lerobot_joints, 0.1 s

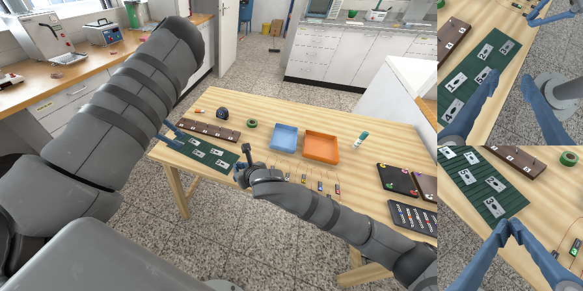R joints 53 15 -81 110 40 -80 -120, 510 142 78, 59 48 -65, 75 -62 21, 0. L joints 109 -2 122 104 -50 -121 57, 473 376 160, 25 -64 -73, -93 -36 -1, 38. Camera 93 34 628, 64 29 -71, 42 -91 0
{"right_j1.pos": 52.9, "right_j2.pos": 15.4, "right_j3.pos": -80.9, "right_j4.pos": 110.0, "right_j5.pos": 39.9, "right_j6.pos": -80.0, "right_j7.pos": -119.9, "right_grip.pos": 0, "left_j1.pos": 109.3, "left_j2.pos": -2.0, "left_j3.pos": 122.3, "left_j4.pos": 104.4, "left_j5.pos": -49.5, "left_j6.pos": -120.6, "left_j7.pos": 56.5, "left_grip.pos": 30}

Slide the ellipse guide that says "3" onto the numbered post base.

{"right_j1.pos": 51.0, "right_j2.pos": 9.8, "right_j3.pos": -81.5, "right_j4.pos": 103.0, "right_j5.pos": 37.4, "right_j6.pos": -80.9, "right_j7.pos": -116.9, "right_grip.pos": 0, "left_j1.pos": 104.2, "left_j2.pos": -7.0, "left_j3.pos": 125.2, "left_j4.pos": 97.1, "left_j5.pos": -49.6, "left_j6.pos": -118.5, "left_j7.pos": 54.9, "left_grip.pos": 30}
